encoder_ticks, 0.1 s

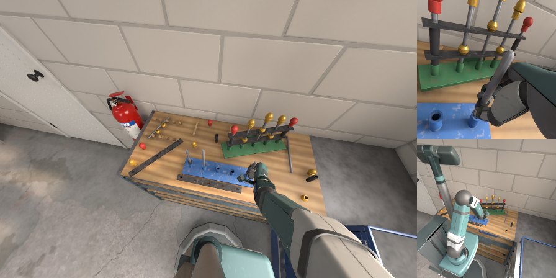R joints -85 24 132 -21 32, 77 501 111, -30 23 -93, 51 86 5, 13, tips 15 32 124, 23 60 125, 7 61 126. Torso joints 651. Base. Head 101 58. Camera -73 242 759, -10 52 -85, 98 19 0
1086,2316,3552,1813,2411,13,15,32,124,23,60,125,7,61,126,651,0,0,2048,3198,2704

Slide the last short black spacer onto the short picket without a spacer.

1085,2359,3549,1771,2412,0,16,45,120,22,54,123,6,54,123,651,0,0,2048,3196,2704
